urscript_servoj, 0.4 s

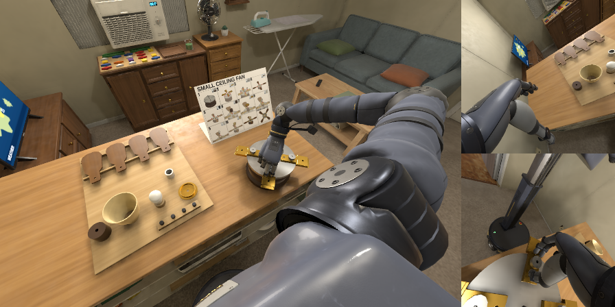R joints 31 86 -60 98 -60 75 63, 312 -426 137, 1 0 -100, -43 90 0, 36, tips 15 21 124, 24 72 125, 6 72 125, -10 41 66, -21 39 60. L joints 65 94 -36 138 86 -82 46, 380 331 432, 0 0 -100, -100 0 0, 96, tips 15 12 123, 21 -106 124, 4 -106 125, -13 -107 122, -28 -104 102. Torso joints 865. Base. Head -40 50. Camera 109 -50 713, 49 -41 -77, -64 -77 0
servoj([0.5492, 1.5063, -1.0492, 1.7068, -1.0527, 1.3115, 1.0946]) # right
rq_move(160) # right
set_thumb([0.015, 0.021, 0.124]) # right
set_index([0.024, 0.072, 0.125]) # right
set_middle([0.006, 0.072, 0.125]) # right
set_ring([-0.010, 0.041, 0.066]) # right
set_little([-0.021, 0.039, 0.060]) # right
servoj([1.1280, 1.6342, -0.6247, 2.4097, 1.5026, -1.4343, 0.8102]) # left
rq_move(0) # left
set_thumb([0.015, 0.012, 0.123]) # left
set_index([0.021, -0.106, 0.124]) # left
set_middle([0.004, -0.106, 0.125]) # left
set_ring([-0.013, -0.107, 0.122]) # left
set_little([-0.028, -0.104, 0.102]) # left
set_torso([0.865])
set_base([0.000, 0.000, 0.0000])
set_head([-0.6954, 0.8805])

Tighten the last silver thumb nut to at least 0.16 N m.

servoj([0.7368, 1.3132, -1.1328, 1.7442, -1.4510, 1.7594, 0.6390]) # right
set_thumb([0.014, 0.022, 0.124]) # right
servoj([1.1259, 1.6384, -0.6266, 2.4130, 1.5017, -1.4292, 0.8113]) # left
set_torso([0.866])
set_base([0.000, 0.000, -0.0003])
set_head([-0.6943, 0.8799])
